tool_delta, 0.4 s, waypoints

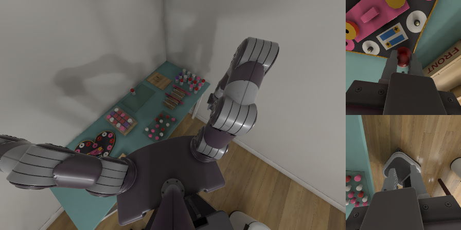R 263 676 391, 0 100 0, 92 0 -39, 28. L -501 840 57, 0 100 0, 99 0 -16, 25. Base. Head -17 63. Camera 880, 0 89 45, 100 0 0

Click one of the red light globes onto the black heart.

R500502500500500500500 L500502512500500500475 B500500499
